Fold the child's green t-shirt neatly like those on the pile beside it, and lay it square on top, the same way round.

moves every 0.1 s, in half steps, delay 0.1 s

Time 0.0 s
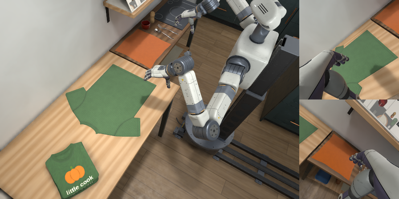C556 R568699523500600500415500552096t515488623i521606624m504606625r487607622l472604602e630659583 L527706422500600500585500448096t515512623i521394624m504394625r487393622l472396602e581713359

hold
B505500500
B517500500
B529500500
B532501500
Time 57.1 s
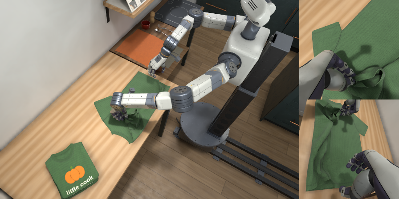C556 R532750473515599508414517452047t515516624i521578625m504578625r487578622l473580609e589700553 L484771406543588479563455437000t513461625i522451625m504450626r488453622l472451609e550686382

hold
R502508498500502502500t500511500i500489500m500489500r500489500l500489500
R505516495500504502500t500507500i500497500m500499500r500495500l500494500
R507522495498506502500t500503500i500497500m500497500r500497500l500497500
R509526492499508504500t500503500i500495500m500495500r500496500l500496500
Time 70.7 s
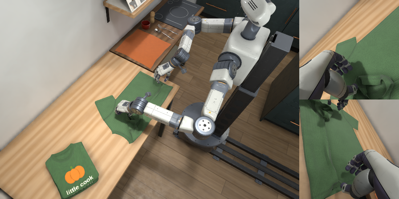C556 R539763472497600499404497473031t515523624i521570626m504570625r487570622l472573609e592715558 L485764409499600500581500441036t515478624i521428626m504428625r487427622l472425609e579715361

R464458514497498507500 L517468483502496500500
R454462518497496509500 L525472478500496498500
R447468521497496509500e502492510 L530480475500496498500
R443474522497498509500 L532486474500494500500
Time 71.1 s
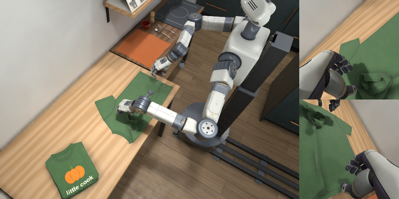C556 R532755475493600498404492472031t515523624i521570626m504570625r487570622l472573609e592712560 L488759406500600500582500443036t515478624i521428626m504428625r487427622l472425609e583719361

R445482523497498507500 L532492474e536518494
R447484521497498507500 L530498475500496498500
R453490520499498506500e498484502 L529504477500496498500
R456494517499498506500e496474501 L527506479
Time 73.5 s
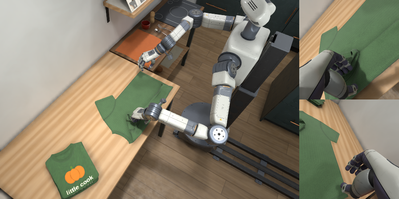C556 R512750483483598494407482469031t515523624i521570626m504570625r487570622l472573609e592707561 L508770400510599491575487435036t515478624i521428626m504428625r487427622l472425609e596726359

L474506525e467474499
L472506525e464476502
L470506527e462480504
L468506530
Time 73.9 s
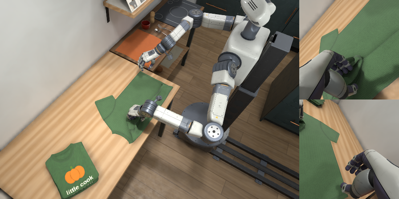C556 R512750483483598494407482469031t515523624i521570626m504570625r487570622l472573609e592707561 L502771405511599491575486435036t515478624i521428626m504428625r487427622l472425609e588721359

L467506532
L468506530
L468504530
L470504529
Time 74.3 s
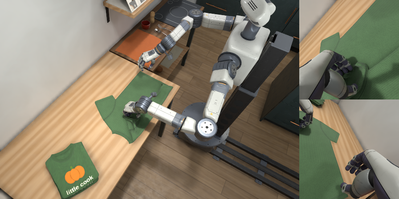C556 R512750483483598494407482469031t515523624i521570626m504570625r487570622l472573609e592707561 L496772411511599491575486435035t515478624i521428626m504428625r487427622l472425609e580715361

L472502529
L474502527500500500500
L476500524
L477500522
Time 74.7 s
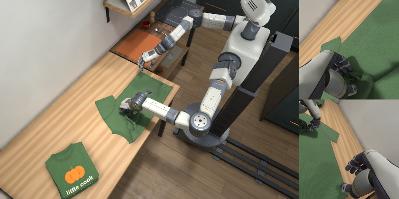C556 R512750483483598494407482469031t515523624i521570626m504570625r487570622l472573609e592707561 L490772417511599491574486435035t515478624i521428626m504428625r487427622l472425609e571707364

L481500519
L486500513
L495500505
hold
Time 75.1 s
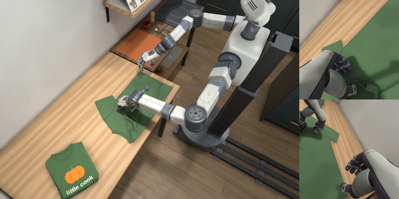C556 R512750483483598494407482469031t515523624i521570626m504570625r487570622l472573609e592707561 L487772420511599491575486435035t515478624i521428626m504428625r487427622l472425609e567702366

hold
hold
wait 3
Le502510502
Le504518499
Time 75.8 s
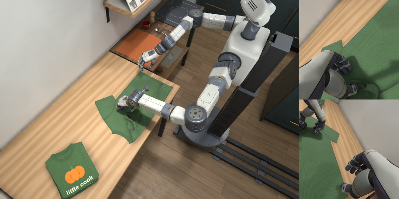C556 R512750483483598494407482469031t515523624i521570626m504570625r487570622l472573609e592707561 L487772420510599491575486435035t515478624i521428626m504428625r487427622l472425609e567702366

Rt500501500i500498500r500497500l500497500 L498500502t500498500i500503500m500503500r500505500l500505500e504524501
R497502505500502498500t500507499i500495499m500498500 L492500503503498504500t501491498i500505499m500503499
R495506507502504498500t500501500i500498500m500499500 L485500509505496507500t500495500i500505500m500505500
R493510509502506498500t500507499i500496499m500498499 L481502509508496511500t501491498i500505499m500502499r500504500l500504500
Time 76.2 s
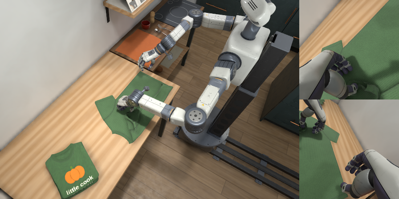C556 R512750483484598494406483469028t515525624i521568626m504569625r487568622l472571609e592706561 L487772420509599492575488435030t515475624i521430625m504430625r487431622l472429609e568705366

R492510512500506498500t500499500i500499500m500499500 L476500512510496512500t500503501i500500501m500501500r500501500l500501500
R490512514499506496500t500505499i500497499m500498500 L475502510510494512500t500498500i500502500m500501500r500505500l500505500
R490514514501508496500t500498501i500502501 L477500510510494512500t499504501i500499500m500500501r500501500l500501500
R490514514501508496500i500502500 L481502509508494511500t500501501m500501501r500498500l501498500
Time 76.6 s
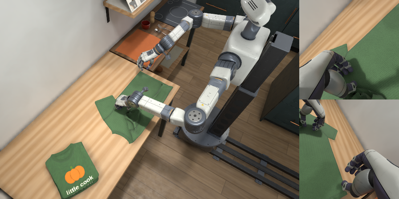C556 R510752486485599495405485473022t515528624i521565625m504567625r487567622l472570609e592707561 L482773422502600498578497437024t515472624i521433626m504432625r487434622l472432609e567706366

R492514512502510498500 L481500507506496509500r500497500
R490516514501510496500t500499500 L477492508503494506500
R490518516501510496500 L473484509502492502500
R489518516501510496500 L467480510500492500500
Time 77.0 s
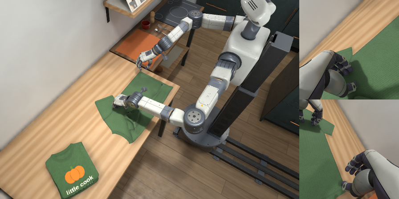C556 R508755488488599497403488479024t515527625i521567625m504566625r487567622l472570609e591708559 L478772424496600503580505440025t515473625i521433625m504433626r487433622l473431609e567708366

R490520514499510496500 L463478510500490500500
R492520512499510496500 L457476511500488500500
R492522512501510496500 L451476512500488498500
R493522509501510496500 L443478514498488498500
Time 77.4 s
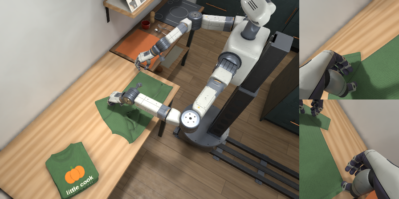C556 R506759492491600498401491487025t515527624i521567625m504566625r487567622l472570609e591709558 L469767427496600503585505447025t515473625i521433625m504433626r487433622l473431609e562720373

R493522509501510496500 L440482514498486500500
R495522509501510496500 L438490515498486500500
R495520509501508496500 L440498514500486500500
R495520507500508498500 L441506514500486500500
